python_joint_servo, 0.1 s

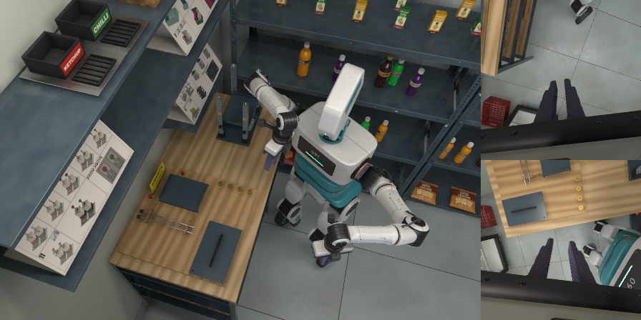R joints 147 14 -97 80 -46 107 146, 366 -56 452, 15 -8 -99, -97 -21 -13, 32. L joints 132 53 -107 88 -65 109 -87, 443 331 325, -2 0 -100, -85 53 2, 16. Torso joints 391. Base. Camera 986 489 1727, -36 -42 -83, -75 66 -1
right.servo_j([2.561, 0.253, -1.695, 1.403, -0.811, 1.864, 2.540])
right.gripper.move(0.032)
left.servo_j([2.300, 0.924, -1.876, 1.530, -1.136, 1.895, -1.516])
left.gripper.move(0.016)
torso.move(0.391)
base.move(0.000, 0.000, 0.000)

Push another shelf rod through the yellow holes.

right.servo_j([2.547, 0.270, -1.706, 1.427, -0.834, 1.848, 2.529])
left.servo_j([2.300, 0.921, -1.876, 1.528, -1.136, 1.895, -1.516])
